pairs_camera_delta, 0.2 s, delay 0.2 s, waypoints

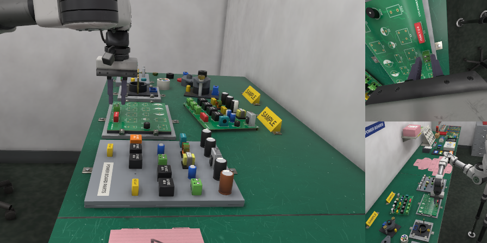R -189 -63 1009, -7 94 34, -99 -2 -14, 24. Base. Camera 342, 7 -94 -34

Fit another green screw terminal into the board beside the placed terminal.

position x=+31 y=+19 z=-60 rotation rx=+0.0 ry=-0.3 rz=-0.1 grip=+3 | base forward=+0 left=+1 turn_left=+0.0
